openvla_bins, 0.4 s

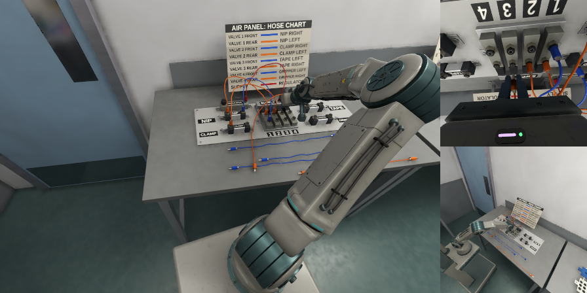R 296 -189 887, -8 4 100, -99 12 -8, 12. Base. Camera 657, 0 -64 -77

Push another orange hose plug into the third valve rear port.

128 129 128 128 128 128 1 128 128 128
